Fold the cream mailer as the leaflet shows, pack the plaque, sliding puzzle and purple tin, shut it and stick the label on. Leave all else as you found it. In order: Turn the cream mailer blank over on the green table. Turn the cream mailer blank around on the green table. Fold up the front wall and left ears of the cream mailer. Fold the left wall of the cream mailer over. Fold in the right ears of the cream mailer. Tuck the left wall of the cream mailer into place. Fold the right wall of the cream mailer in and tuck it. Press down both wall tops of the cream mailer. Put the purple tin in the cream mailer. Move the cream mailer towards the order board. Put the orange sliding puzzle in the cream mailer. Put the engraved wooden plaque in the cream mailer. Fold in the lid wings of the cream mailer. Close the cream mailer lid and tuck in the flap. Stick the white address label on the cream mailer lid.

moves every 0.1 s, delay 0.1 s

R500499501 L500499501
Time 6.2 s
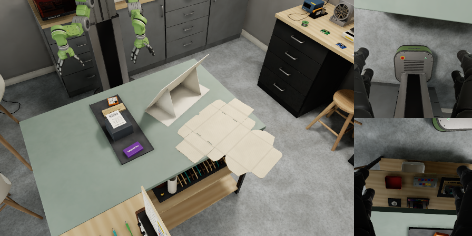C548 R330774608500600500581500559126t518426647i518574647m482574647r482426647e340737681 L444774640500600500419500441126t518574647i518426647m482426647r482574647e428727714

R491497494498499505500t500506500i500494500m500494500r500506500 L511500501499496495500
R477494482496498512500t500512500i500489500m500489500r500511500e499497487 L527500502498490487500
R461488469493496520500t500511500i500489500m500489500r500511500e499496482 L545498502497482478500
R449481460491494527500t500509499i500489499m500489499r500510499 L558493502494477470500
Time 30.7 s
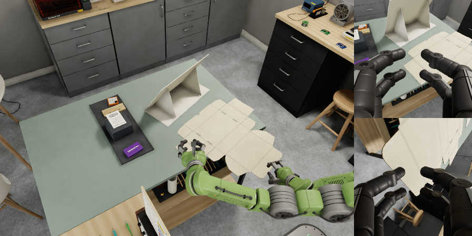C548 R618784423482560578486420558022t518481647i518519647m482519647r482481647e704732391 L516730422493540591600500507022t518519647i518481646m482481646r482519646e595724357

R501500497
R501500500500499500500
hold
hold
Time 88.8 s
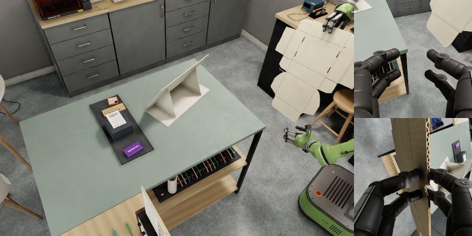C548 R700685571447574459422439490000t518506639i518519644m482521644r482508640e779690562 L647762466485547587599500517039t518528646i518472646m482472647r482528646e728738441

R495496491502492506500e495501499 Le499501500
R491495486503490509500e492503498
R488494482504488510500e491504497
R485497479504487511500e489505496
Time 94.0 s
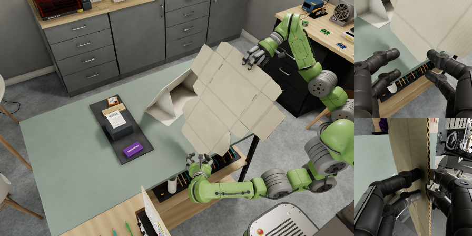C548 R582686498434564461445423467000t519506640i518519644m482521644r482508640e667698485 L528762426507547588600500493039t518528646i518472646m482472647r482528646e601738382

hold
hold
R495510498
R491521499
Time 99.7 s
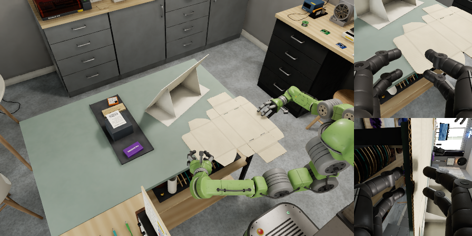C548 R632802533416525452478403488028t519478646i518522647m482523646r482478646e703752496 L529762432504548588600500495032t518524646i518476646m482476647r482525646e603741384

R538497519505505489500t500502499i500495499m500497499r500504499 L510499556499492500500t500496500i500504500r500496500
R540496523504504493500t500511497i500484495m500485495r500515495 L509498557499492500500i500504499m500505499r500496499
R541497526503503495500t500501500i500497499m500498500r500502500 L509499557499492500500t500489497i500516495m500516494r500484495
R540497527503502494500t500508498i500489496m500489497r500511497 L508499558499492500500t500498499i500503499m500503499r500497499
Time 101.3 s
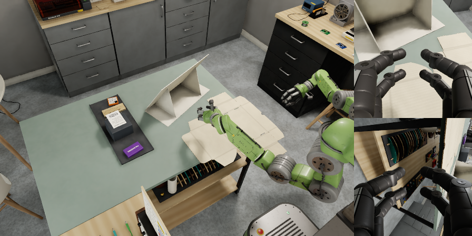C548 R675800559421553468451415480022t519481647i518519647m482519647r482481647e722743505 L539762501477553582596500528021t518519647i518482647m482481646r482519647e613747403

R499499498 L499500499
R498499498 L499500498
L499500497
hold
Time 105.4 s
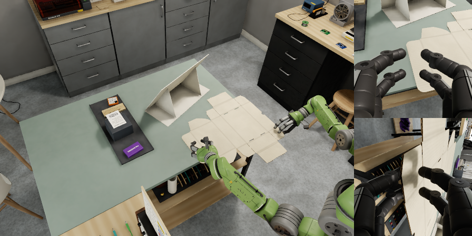C548 R649798499422553467451415479017t519483647i518516647m482517647r482483647e704748444 L529762445476553581596500528021t518519647i518482647m482481646r482519647e604747348

Rt500505500i500495500m500495500r500505500
Rt500501500i500495500m500495500r500505500
Rt500499500i500495500m500495500r500505500
Ri500494500m500495500r500505500
Rm500495500r500500499
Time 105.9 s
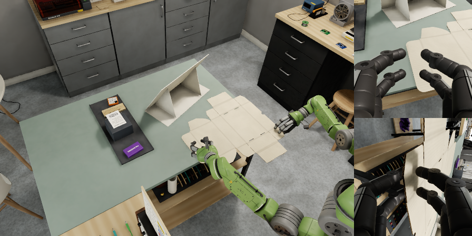C548 R649798499422553466451415479010t519485647i518511647m482512647r482487647e704748444 L529762445476553581596500528021t518519647i518482647m482481646r482519647e604747348

Ri500494500m500494500r500499500
Rt500505498i500493497m500493497r500508497
Rt500516493i500480489m500480489r500524489
Rt500525487i500469478m500469478r500536478
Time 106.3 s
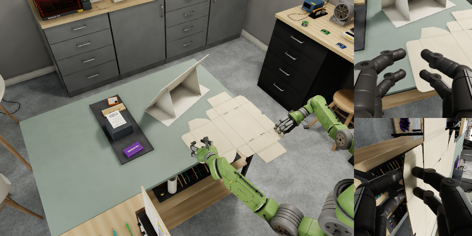C548 R649798499422553466451415479005t519485647i518505647m482506647r482488647e704748444 L529762445476553581596500528021t518519647i518482647m482481646r482519647e604747348

Rt500526486i500466475m500465475r500538475
R500499499t500524487i500466475m500466475
Rt500523487
hold
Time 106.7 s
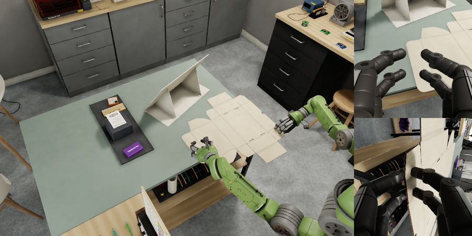C548 R648798499422552466452415479000t519490645i518504645m482505645r482491646e704748445 L529762445476553581596500528021t518519647i518482647m482481646r482519647e604747348

hold
L517508501494506509500
L535517502488512519500
L544521503485515523500
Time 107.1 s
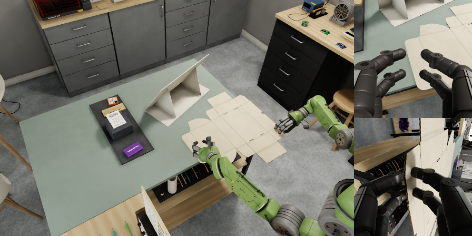C548 R648798499422552466452415480000t519490645i518504645m482505645r482491646e704748445 L533765445476555580597510523021t518519647i518482647m482481646r482519647e605747348

L544521503485515523500
L543521504485515523500
L543522504485515523500
L543522504485515523500
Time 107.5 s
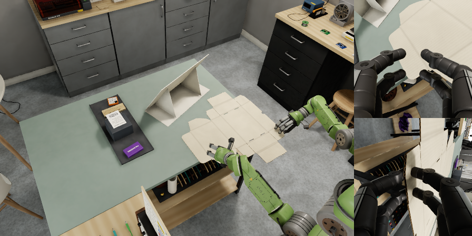C548 R649798499422552466452415480000t519490645i518504645m482505645r482491646e704748445 L551774446471562573589545497021t518519647i518482647m482481646r482519647e616752343

L543522503484515523500
L543522503484515523500
L543522503485515522500
L543522503485515522500
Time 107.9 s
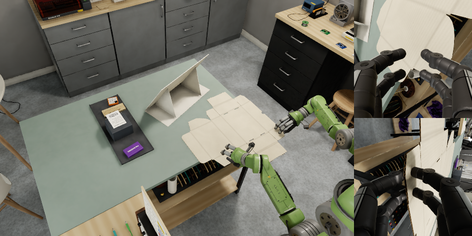C548 R649798499422552466452415480000t519490645i518504645m482505645r482491646e704748445 L569783447464567565565568467021t518519647i518482647m482481646r482519647e622755337

L540525502486514521500
L529535498494510516500
L516543495502505510500
L502530502503502505500
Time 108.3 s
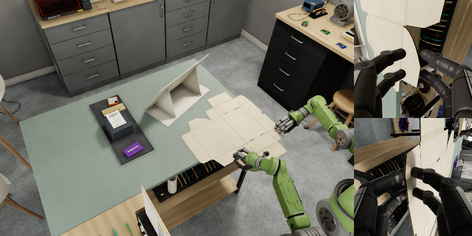C548 R649798499422552466452415480000t519490645i518504645m482505645r482491646e704748445 L583796447457565563538576448021t518519647i518481647m482481646r482519647e625758333

L492509513501501503500
L486499520
L486499522t500498500i500502500m500502500r500498500
L488498519500500500500t500496499i500506498m500505499r500494498
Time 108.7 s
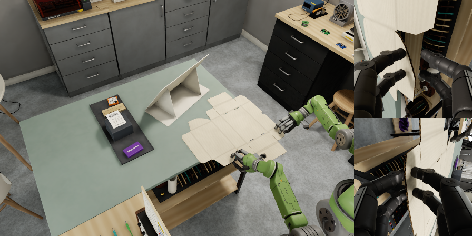C548 R649798499422552466452415480000t519490645i518504645m482505645r482491646e704748445 L580801453455562565535579449021t518519647i518482647m482481646r482519647e624761336

L491497513499500501500t500498500i500502500m500501500r500498500
L495498505t500496500i500504500m500504500r500496500
Lt500496501i500503501m500503501r500497501
Lt500496500i500504500m500504500r500496500
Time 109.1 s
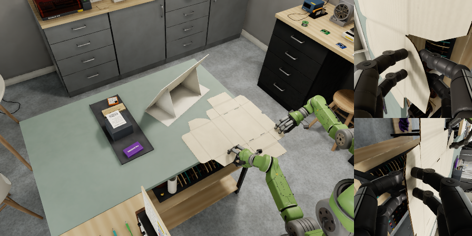C548 R649798499422552466452415480000t519490645i518504645m482505645r482491646e704748445 L577800459454562564534579448013t518515646i518485646m482484646r482515646e622760343

Rt500522488r500537475 Lt500495500i500505500m500505500r500496500
Lt500499500i500505500m500505500r500495500
Li500505500m500505500
L500499499i500500499m500505500r500499500
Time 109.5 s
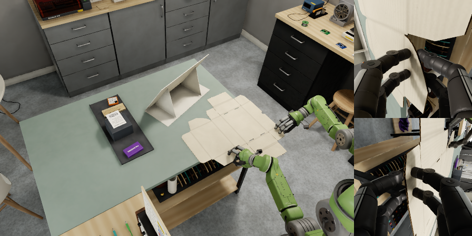C548 R649798499422552466452415480000t519490645i518504645m482505645r482491646e704748445 L577800459454562564534579448006t518512647i518489647m482489647r482511647e622761343

Li500499500m500502500
Lt500488495i500516493m500514493r500483492
Lt500478489i500530484m500527484r500469483
Lt500473484i500538475m500537474r500461474
L500502498500500500500i500537474m500537474r500465476
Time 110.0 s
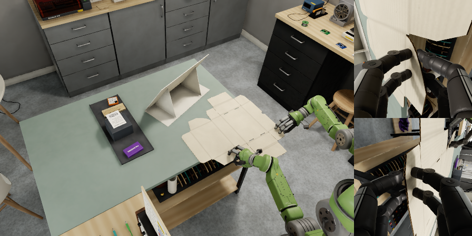C548 R649798499422552466452415480000t519490645i518504645m482505645r482491646e704748445 L577800459454561564534579449000t518508645i518492646m482492646r482508646e622760343

Lt500478487i500537474
Lm500537473r500467477
hold
Li500537474
L501502498498500500500
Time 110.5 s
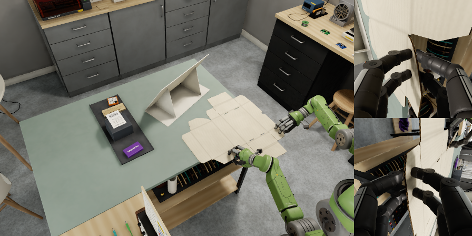C548 R649798499422552466452415480000t519490645i518504645m482505645r482491646e704748445 L577799459454560565533580450000t518506645i518492646m482492646r482506645e623761343

L501499498497500503500
L502494498496500508500
L504487500493500515500
Rr500537474 L505479502492501522500
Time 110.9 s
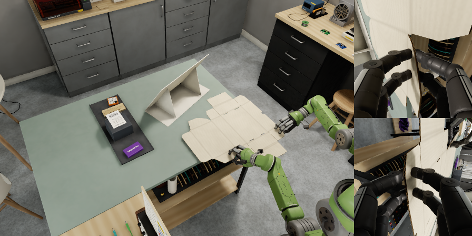C548 R649798499422552466452415480000t519490645i518504645m482505645r482491646e704748445 L578798459449559563527580447000t518506645i518493646m482493645r482506645e623761343

L509474504491502529500
L512470506490504534500
L517469508489506538500
L521470511488509541500
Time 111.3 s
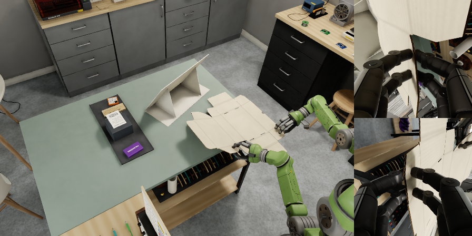C548 R649798499422552466452415480000t519490645i518504645m482505645r482491646e704748445 L581787461430540559490576436000t518506645i518493646m482493645r482506645e625761346

L526475513487512542500
L528478515486514541500t500480488m500536474r500468478
L530483517485516540500
L531488517483518539500
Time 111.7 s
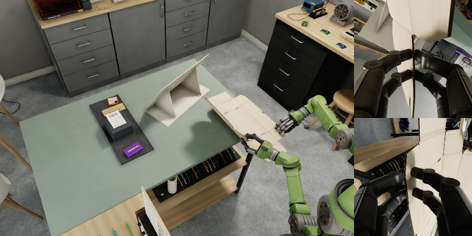C548 R649798499422552466452415480000t519490645i518504645m482505645r482491646e704748445 L591775467426507567441543431000t518506644i518493646m482493646r482505644e627764348

L531493518481520538500i500537473r500469480
L531497518479521536500
Re499501500 L529501517477520533500e498491494
Rm500467477r500538473e499502500 L528505516476519530500e498485498
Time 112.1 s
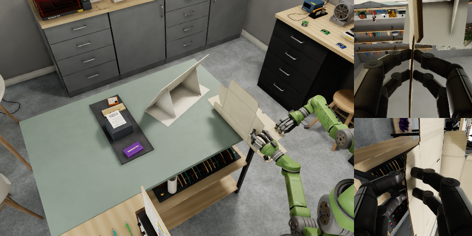C548 R649798499422552466452415480000t519490645i518504645m482505645r482491646e704748445 L605773475449494586416486448000t518505644i518493646m482493646r482505644e627764346

L526509515475518527500
L524512514475517525500t500481490i500538472m500537473r500470482
L521514512474515522500
L518515511474513520500t500482490m500538471r500471482
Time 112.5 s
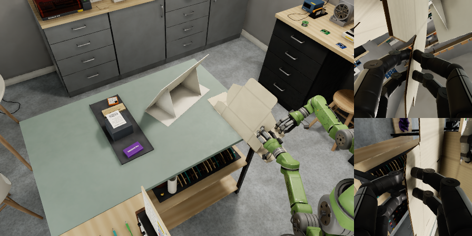C548 R649798499422552466452415480000t519490645i518504645m482505645r482491646e704749445 L616777482471510595422440482000t518505644i518493646m482492646r482504644e626756346

Re499501500 L515516509476511518500e502459522
Re499502500 L513516508477509516500e503470521
Re499502500 L512517507478507514500i500538471m500537473r500471483e503481521
Re499502500 L511517505480506511500e503487520
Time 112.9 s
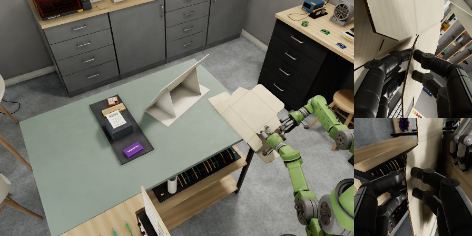C548 R649798499422552467452415480000t519490645i518504645m482505645r482491646e704749445 L622783486477534591440421514000t518506644i518494646m482492646r482505644e627741354

L508514503487505506500e502492514
Re498501500 Li500536472m500539470r500472483e501496507
Lt500477487i500534475m500538473r500469479
hold
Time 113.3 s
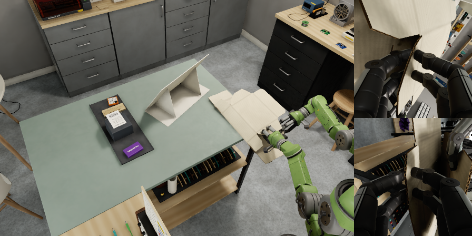C548 R649798499422553467451415480000t519490645i518503645m482504645r482491646e705749445 L624786486477544587449418528000t518507644i518495646m482491647r482504644e628737358

hold
hold
hold
L502504500500500496500
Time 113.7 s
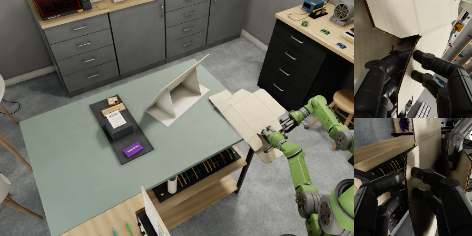C548 R649798499422553467451415480000t519490645i518503645m482504645r482491646e705750444 L624787486477544587449419528000t518506643i518494646m482490647r482504644e628737358

Re498499500 L497498498509497491500e498520490
L492490495520494485500
L486485489528490479500
L481481485533487475500t501479488i500536473
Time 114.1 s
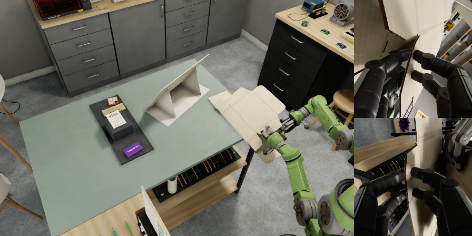C548 R649798499422552467452415480000t519490645i518503645m482505645r482491646e705749444 L622783486478531592437423511000t518505643i518494646m482491647r482504644e628744354

L476480482535483472500
L474481480534481470500
L472485480531480469500
L472489480527481469500t500479488m500536475
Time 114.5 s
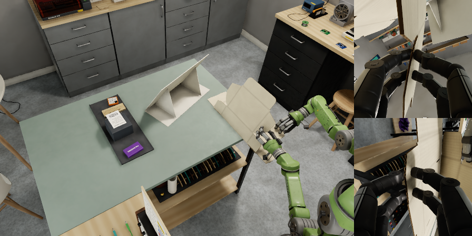C548 R649798499422552466452415480000t519490645i518504645m482505645r482491646e704749444 L612775479462500593415459465000t519506644i518494646m482492646r482504643e626765345

L473493482523482472500
L476496484518484475500t500482490i500532478m500531480r500473483
L484498488512489483500t500492496i500515492m500514493r500488494
Lt501500500i500500501m500500501r500499500
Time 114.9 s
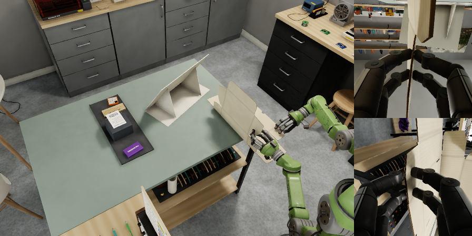C548 R649798499422552466452415480000t519490645i518504645m482505645r482491646e704749445 L601773473441494580419505441000t518506644i518494646m482492646r482504644e627770346

Lt500501500i500499500m500499500r500501500
Lt500501500i500498500m500499500
Lt500501499i500498499m500498499r500501499
Lt500504499i500495499m500496499r500504499
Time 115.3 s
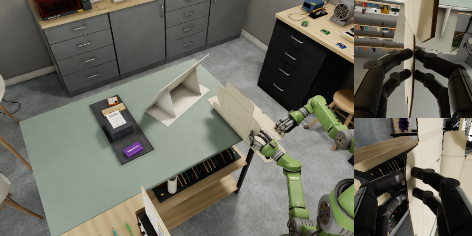C548 R649798499422552466452415480000t519490645i518504645m482505645r482491646e704749445 L601773472439494579421509439002t518509645i518491647m482489647r482507645e627770346

Lt500509501i500491500m500491500r500509501
Lt500509502m500493500r500510502
Lt500505502m500496500r500507502
Rt500521488m500468478r500538472 L500499498t500502501i500496500m500498500r500505501
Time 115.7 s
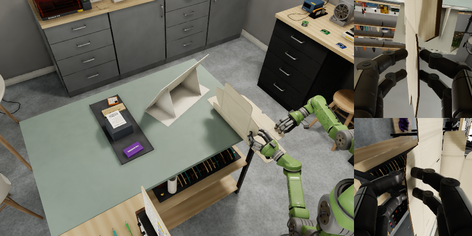C548 R649798499422552466452415480000t519490645i518504645m482505645r482491646e704749444 L601773472439494579421509439018t519518646i518483647m482482647r482516645e627770347

L503499489501499498500t500502501i500497500m500498500r500503501
L507500478503498495500
L514501465503497494500t500501500
L519500459503497495500r500501500
